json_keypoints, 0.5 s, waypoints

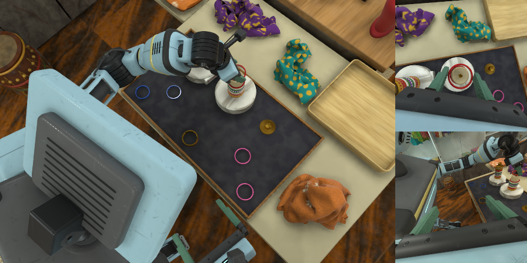R 304 -128 356, -3 92 -40, 100 2 -3, 110. L 661 175 197, 46 -12 -88, -26 -96 -1, 57. Base. Camera 353 -151 1004, 11 29 -95, 80 -59 -9
{"right": {"points": [308.2, -237.7, 403.5, 239.3, -129.0, 358.1, 369.2, -126.4, 353.5]}, "left": {"points": [606.4, 189.2, 302.6, 651.1, 137.4, 196.7, 671.6, 212.0, 197.1]}, "base": [0.0, 0.0, 0.000]}

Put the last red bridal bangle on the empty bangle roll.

{"right": {"points": [308.1, -237.6, 403.5, 239.3, -128.8, 358.1, 369.2, -126.2, 353.6]}, "left": {"points": [605.5, 189.1, 293.0, 651.5, 141.8, 187.2, 669.5, 206.8, 187.5]}}
